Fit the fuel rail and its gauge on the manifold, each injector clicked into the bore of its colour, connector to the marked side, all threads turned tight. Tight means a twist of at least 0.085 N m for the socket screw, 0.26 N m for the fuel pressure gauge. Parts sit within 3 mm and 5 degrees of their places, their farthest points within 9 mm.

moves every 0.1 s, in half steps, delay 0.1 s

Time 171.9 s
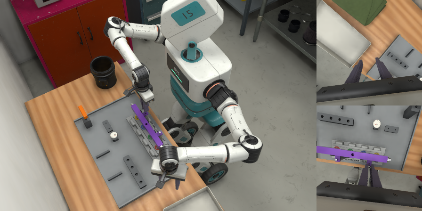C555 R471831477500600500448500585009e438755544 L501818372500600500403500524050e573765385

R499506498
R499512498497500499500
R499516498
R499518498498498501500
R499520498
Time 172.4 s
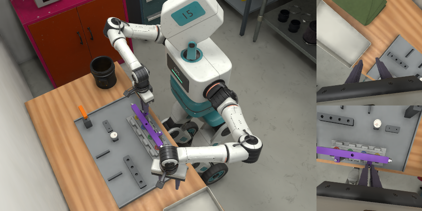C555 R471833477500600499448501585009e437757544 L501818372500600500403500524050e573765385

R500518500
R500516500
R502514499
R500510500
hold
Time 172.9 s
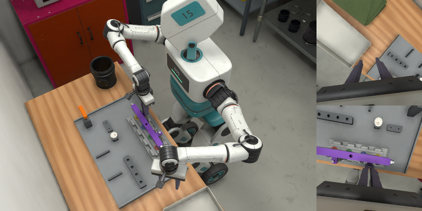C555 R471838477500600499447501585009e436759543 L501818372500600500403500524050e573765385

hold
R500502500500500500511
hold
hold
hold
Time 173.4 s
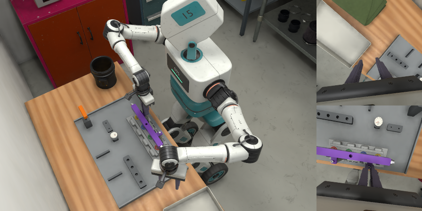C555 R471839477500600499447501585018e436759543 L501818372500600500403500524050e573765385

hold
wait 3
R500484500
R497468499
R486448499
R470438499500502500540
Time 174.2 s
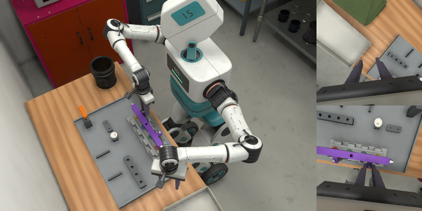C555 R471835477500600499447501585020e437758544 L501818372500600500403500524050e573765385

R440456499500502500540e498490529
R413480500500500500540e490504531
R402492502502500499540e487514526
R402494500500500500540
R401494498501500502540
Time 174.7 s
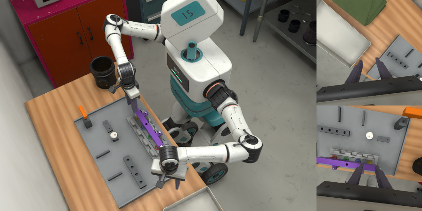C555 R453825477500600499448501585056e435757550 L501818372500600500403500524050e573765385

R402494500501502502540
R402494500501502502540
R402494500501500502527
R403494499
R402492497e503506480
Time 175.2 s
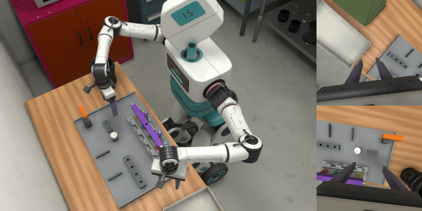C555 R426824477501600500448501586104e433762552 L501818372500600500403500524050e574765385

R401494498e505504472
R402494497
R405498498501502502500
R414502497
R444514499
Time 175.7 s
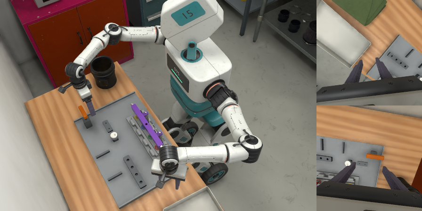C555 R399822477501600500449501586104e434765542 L501818372500600500403500524050e573765385

R474524498
R492518498
hold
hold
hold
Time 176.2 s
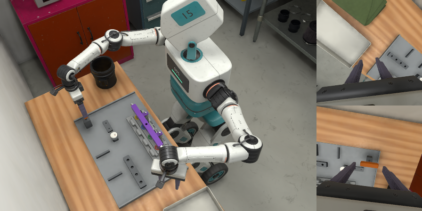C555 R391826477500600500449500586104e435768537 L501818372500600500403500524050e573765385

R500510500
R501522502
R501534502
R500540500
R500536500
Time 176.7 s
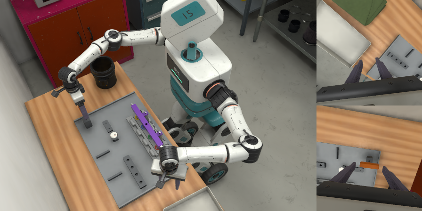C555 R391830477500600500449500586104e434770538 L501818372500600500403500524050e573765385

R500528500
R500514500
hold
hold
R500500500500500500465
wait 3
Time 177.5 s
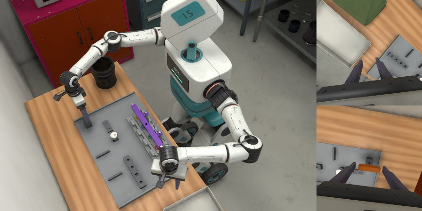C555 R391836477500600500449500586104e433773539 L501818372500600500403500524050e573765385

hold
hold
hold
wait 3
R500484500
R500462500
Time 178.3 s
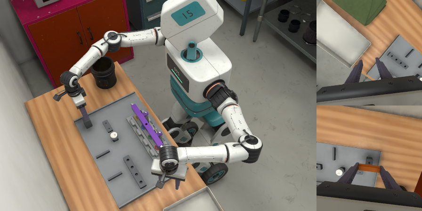C555 R391836477500600500449500586078e433773539 L501818372500600500403500524050e573765385

R500432500
R502410499
R503398501
R507398501500498500500
R528406501500492500500
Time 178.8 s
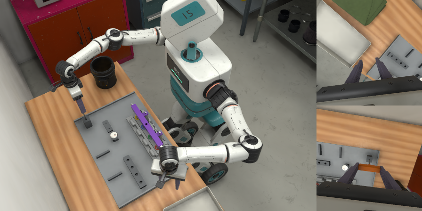C555 R391817477500600500449500586078e437765535 L501818372500600500403500524050e573765385

R552420499500486500500
R573446500500480500500
R591472502502474499500
R600490504502472499500e493476557
R606498501499472498500e496480550
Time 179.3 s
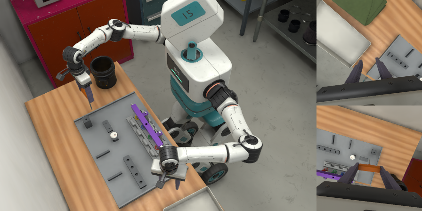C555 R407798477499600500436499577078e439755541 L501818372500600500403500524050e573765385

R607502500501472497500
R607504500501472497500
R607502500501472497500
R607500503501472497500
R606502501501470497500e509486500
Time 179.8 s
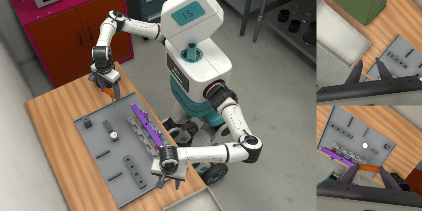C555 R436798477499600500418499557078e439750549 L501818372500600500403500524050e573765385

R605502499499470498500
R605500499499472498500
R598500500501474497500
R575502499501480497500
R550500500501486497500
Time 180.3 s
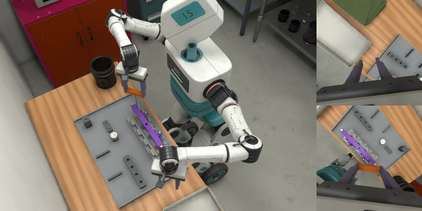C555 R464798477499600500406499533078e442747547 L501818372500600500403500524050e573765385

R525500500e507492496
Re504494503
R500500500
hold
R500502500
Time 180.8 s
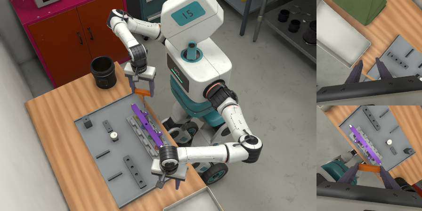C555 R471798477500600500404500527078e443745545 L501818372500600500403500524050e573765385

R499512498
R501522497
R501530497
R499534498
R499530498
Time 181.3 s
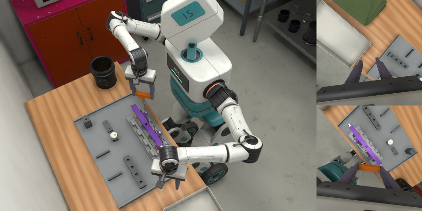C555 R471804477500600500404500527078e442747545 L501818372500600500403500524050e573765385

R499522498
R500516500
R500512500
R500508500
hold
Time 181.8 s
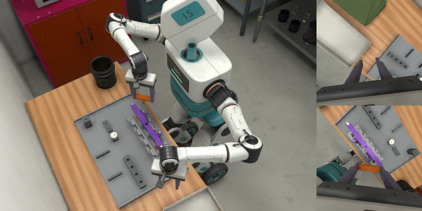C555 R471809477500600501404500527078e440750544 L501818372500600500403500524050e573765385

hold
R500502500500544500500e507484508
R500502500498588501500
R500502500498602501500e518468513
R499502498500602500500
R499502498500604500500e522468511
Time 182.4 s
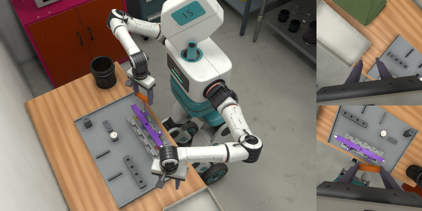C555 R471809477500600500424500564078e443745546 L501818372500600500403500524050e573765385

R500502500500604500500
R500502500498604501500e526466510
R500502500498604501500
R500502500500604500500e532466508
R500502500500604500500
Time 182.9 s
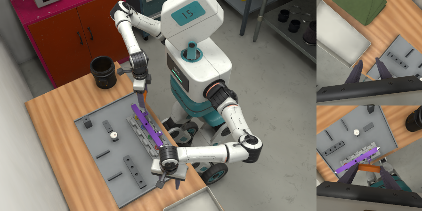C555 R471809477500600500522500598078e450736549 L501818372500600500403500524050e573765385

R500502500500602500500
R500502500501602502500e540466503
R500502500501604502500
R500502500501604502500
R500502500500604500500e547468499
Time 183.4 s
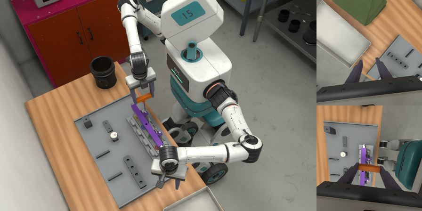C555 R471809477500600500593500535078e460728549 L501818372500600500403500524050e573765385

R500502500500604500500e540476498
R502502499501602502500e524488498
R500502500501602502500e508496498
R500502500500604500500e502498499
R500502500500604500500e500500500
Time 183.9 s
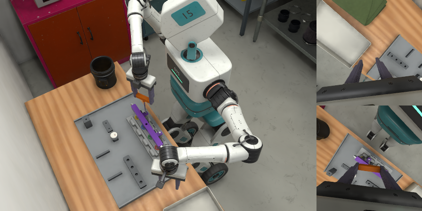C555 R471809477500600500581500441078e468723549 L501818372500600500403500524050e573765385

R500502500500604500500e497502499
R500502500500604500500e496502500
R500502500500602500500e497500499
R502502499500602500500e497502499
R502502499500604500500e502500499
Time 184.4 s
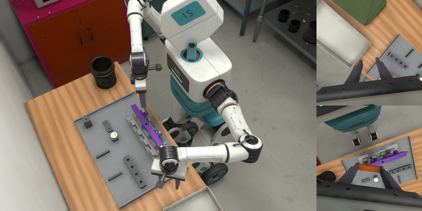C555 R471809477500600500505500400078e468722549 L501818372500600500403500524050e573765385

R500502500500596500500e503498498
R500502500500560500500
hold
R500502500500502500500
hold
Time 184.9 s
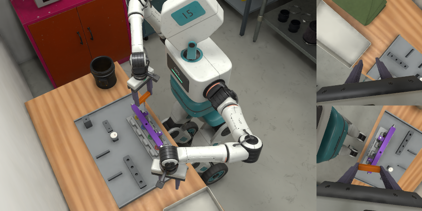C555 R471809477500600500435500424078e469722549 L501818372500600500403500524050e573765385

hold
R500494500500494500500
R500486500500480500500
R500486500500446500500
R502494499500412500500
R500500500500396500500
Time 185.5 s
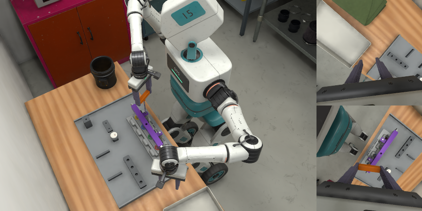C555 R471807477500600500451500413078e466723550 L501818372500600500403500524050e574765385

R500500500500394500500
R500500500500396500500
R499500498500396500500
R499500498500394500500
R500500500499394498500e469532494
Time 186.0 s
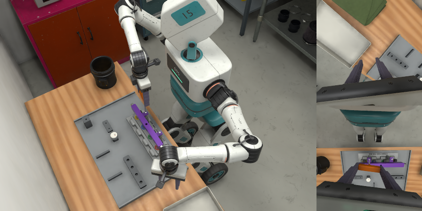C555 R471807477500600500546500411078e454732549 L501818372500600500403500524050e574765385

R500500500500394500500
R500500500500394500500
R500500500502394499500
R498500501502396499500
R500500500500396500500e482528492
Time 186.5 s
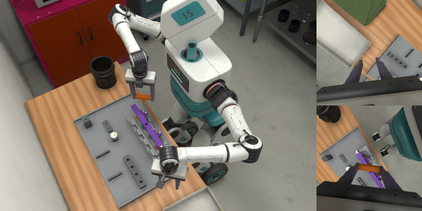C555 R471807477500600500600500493078e445742547 L501818372500600500403500524050e573765385

R500500500500394500500
R500500500500394500500
R500502500500394500500
R500502500500394500500e487528489
R500500500502394499500
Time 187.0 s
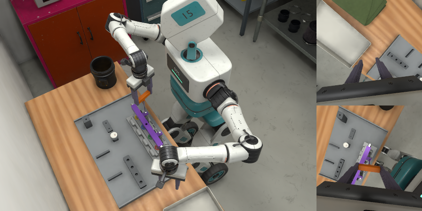C555 R471807477500600500560500580078e440751544 L501818372500600500403500524050e573765385

R502500499502394499500
R500500500500394500500e494514494
R500500500500394500500e500500500
R500500500500394500500e501496502
R500500500500394500500e499500498
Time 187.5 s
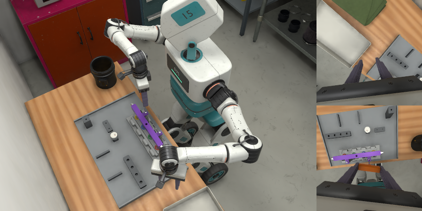C555 R471807477500600500463500593078e438756542 L501818372500600500403500524050e573765385

R500500500500394500500e500498500
R502500499500394500500e500502500
R502500499500402500500
R500500500500438500500
hold
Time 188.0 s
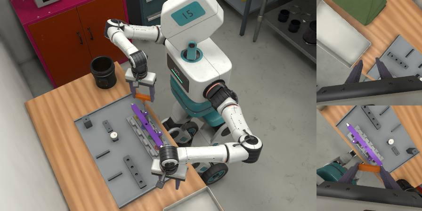C555 R471807476500600500402500521078e438757541 L501818372500600500403500524050e573765385

hold
hold
R500504500500500500500
R500508500
R500510500
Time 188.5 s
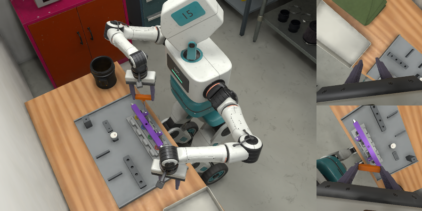C555 R471807476500600500401500511078e437758541 L501818372500600500403500524050e573765385

R500510500500506500500
R500506500498544501500e503486510
R500502500498586501500
R500502500500604500500
R500502500500606500500e512468514
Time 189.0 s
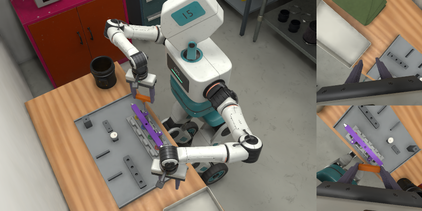C555 R471809477500600500410500543078e438756542 L501818372500600500403500524050e573765385

R500502500500608500500
R500502500500608500500
R500502500500608500500e517468514
R500502500500606500500
R500502500498606501500
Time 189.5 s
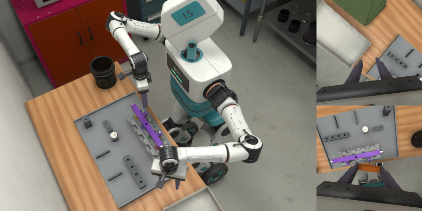C555 R471809477500600500490500599078e442747545 L501818372500600500403500524050e573765385

R500502500500608500500e523464512
R500502500500608500500
R500502500500606500500
R500502500500606500500e529466507
R500502500500606500500
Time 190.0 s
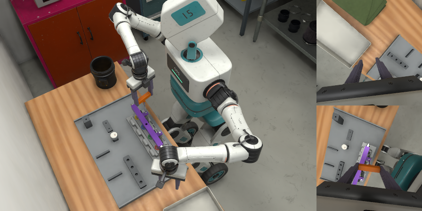C555 R471809477500600500580500561078e448739548 L501818372500600500403500524050e573765385

R500502500501608502500
R500502500501608502500e539466504
R500502500500606500500
R500502500500606500500
R502502499501606502500e549466498
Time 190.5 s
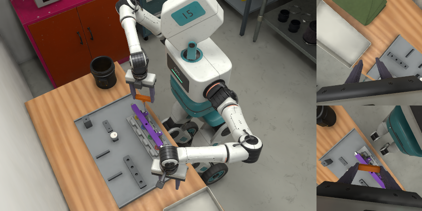C555 R471809477501600500593499464078e457729550 L501818372500600500403500524050e573765385

R502502499501606502500
R502502499500606500500e540476498
R500502500500608500500e518490499
R500502500500608500500e500500500
R500502500500606500500e502500499
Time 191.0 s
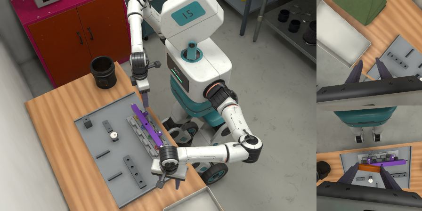C555 R471809477500600500517500402078e468723549 L501818372500600500403500524050e573765385

R500502500500606500500e502498499
R500502500500600500500e499500498
R500502500500562500500
hold
hold
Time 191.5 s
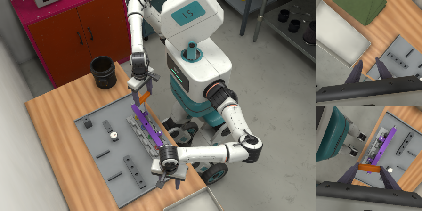C555 R471809477500600500435500424078e468722549 L501818372500600500403500524050e573765385

hold
R500494500500494500500
R500486500500480500500
R500486500500446500500
R500494500500412500500
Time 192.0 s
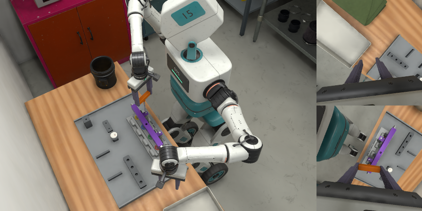C555 R471808477500600500440500420078e468722550 L501818372500600500403500524050e573765385

R500500500500396500500
R499500498500394500500
R500500500500396500500
R500500500500396500500
R500500500500394500500
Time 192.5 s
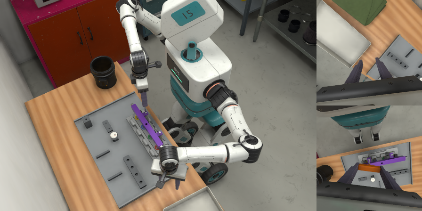C555 R471807477500600500528500404078e456731550 L501818372500600500403500524050e573765385

R500500500500394500500e469530494
R500500500500394500500
R500500500502394499500
R500500500502396499500
R500500500500396500500e479530491
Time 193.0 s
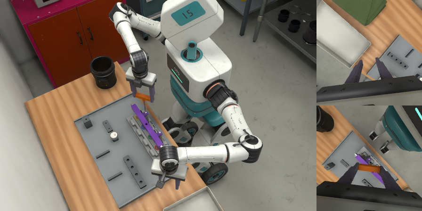C555 R471807477500600500596500473078e447740548 L501818372500600500403500524050e573765385

R500500500500394500500
R500500500500394500500
R499502498500394500500e483530489
R500502500502394499500
R500500500502394499500
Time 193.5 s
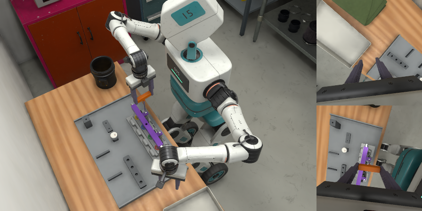C555 R471807477500600500574500567078e441749545 L501818372500600500403500524050e573765385

R500500500500394500500
R500500500500394500500e490526490
R500500500500394500500e497510495
R500500500500394500500e499504498
R500500500500394500500e502498499
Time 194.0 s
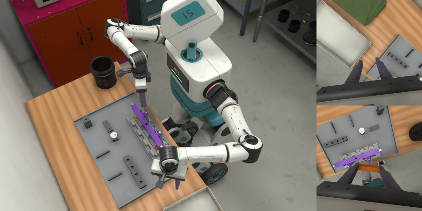C555 R471807477500600500483500598078e438756542 L501818372500600500403500524050e573765385

R500500500500394500500e500500500
R502500499500394500500e502498499
R500500500500394500500e501500497
R500500500500402500500
R500500500500438500500
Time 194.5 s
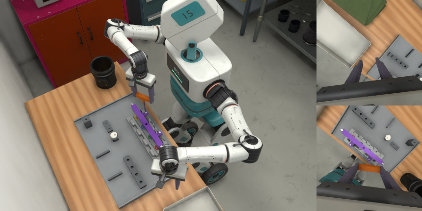C555 R471807477500600500407500538078e438756542 L501818372500600500403500524050e573765385

hold
hold
hold
R500504500
R501508502
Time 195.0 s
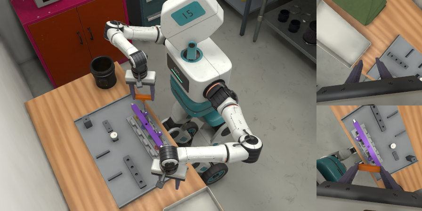C555 R471807477500600500401500511078e437758541 L501818372500600500403500524050e573765385

R501510502
R500510500500506500500
R500506500500544500500e504486507
R500502500500586500500
R500502500500604500500
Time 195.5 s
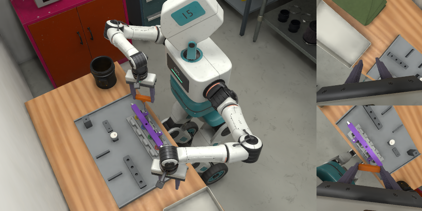C555 R471809477500600500403500525078e437758542 L501818372500600500403500524050e573765385

R500502500500606500500e514468513
R500502500500606500500
R500502500500608500500
R500502500500608500500e516468512
R500502500500606500500
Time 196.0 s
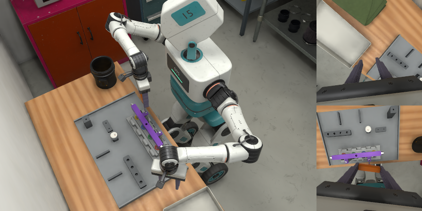C555 R471809477500600500480500598078e441750545 L501818372500600500403500524050e573765385

R500502500500606500500
R500502500500608500500e525466511
R500502500500608500500
R500502500500606500500
R500502500500606500500e529464507
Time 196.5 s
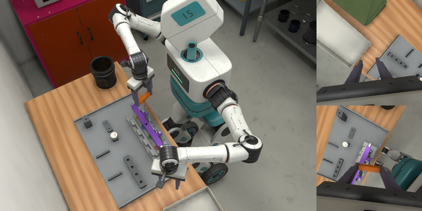C555 R471809477500600500573500568078e446741548 L501818372500600500403500524050e573765385

R500502500501606502500
R503502501501608502500
R501502502500608500500
R500502500500606500500e541464504
R500502500500606500500
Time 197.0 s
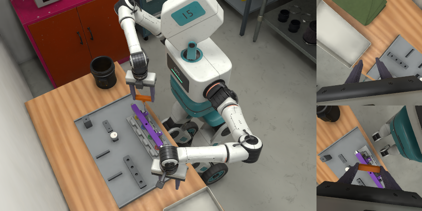C555 R471809477500600500596499473078e455731550 L501818372500600500403500524050e573765385

R502502499501606502500
R502502499501606502500
R500502500500608500500
R500502500500608500500e520490498
R500502500500606500500e505498497
